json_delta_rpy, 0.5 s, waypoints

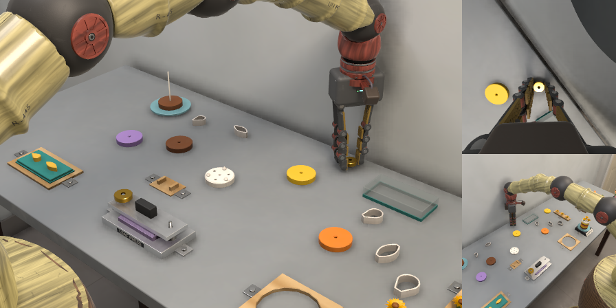R 846 33 25, -1 0 -100, 83 -55 -1, 25. Base. Camera -143 -642 737, 60 61 -51, 70 -71 -3

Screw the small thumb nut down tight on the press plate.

{"arm": {"position": {"x": -7.8, "y": 1.7, "z": 44.6}, "rotation": {"roll": 0.0, "pitch": 0.1, "yaw": 1.7}, "grip": 0.15}}
